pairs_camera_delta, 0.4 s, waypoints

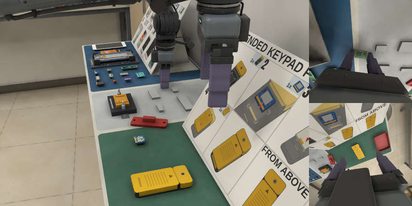R 98 -30 526, 2 88 48, -2 48 -88, 94. L 33 -74 1102, -2 88 47, 6 47 -88, 41. Base. Camera 475, -2 -88 -48

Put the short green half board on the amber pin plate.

L: position x=+0 y=-3 z=-2 grip=-7 | base forward=+0 left=+0 turn_left=+0.0
